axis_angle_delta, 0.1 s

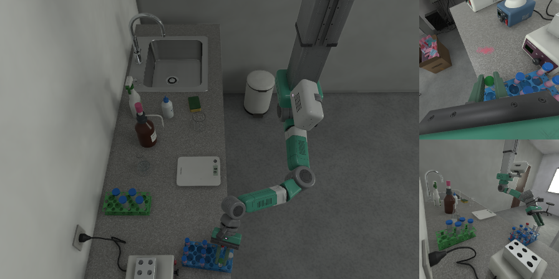R 671 -357 1053, 73 -22 -65, -29 -96 0, 20. Base. Camera 974 -404 2329, -57 1 -82, 1 100 0

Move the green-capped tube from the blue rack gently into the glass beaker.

position: 0.0 0.0 3.7; gripper: 1.4
base: 0.0 0.0 0.0
